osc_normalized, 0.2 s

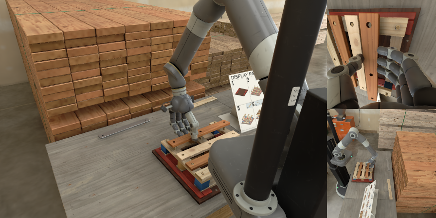R 456 136 106, -26 -12 -96, 91 30 -28, 34, tips 0 -59 177, 30 -2 168, 0 -2 168, -30 -2 169. Base. Camera -364 429 701, 85 -20 -48, -23 -97 0

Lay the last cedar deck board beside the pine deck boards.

[0.001, -0.004, -0.027, 0.010, 0.017, 0.000, 0.75, 0.000, 0.000, 0.000, 0.000, 0.000, 0.000, 0.000, 0.000, 0.000, 0.000, 0.000, 0.000, 0.000, 0.000, 0.000]
